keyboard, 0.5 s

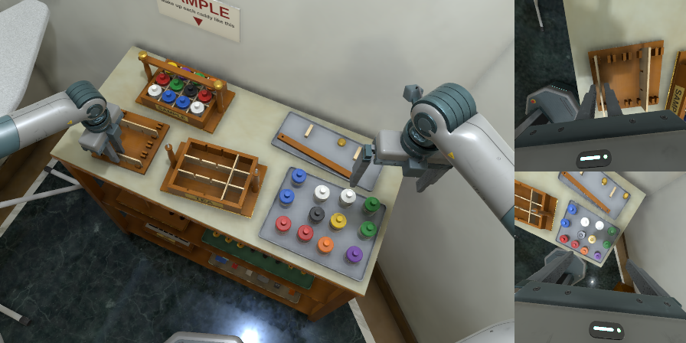R 295 766 343, 0 100 0, 100 0 -7, 128. L -362 1040 542, 0 100 0, 33 0 94, 20. Base. Camera 1087, 3 90 43, 100 -3 0

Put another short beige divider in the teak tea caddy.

L> r6 x20
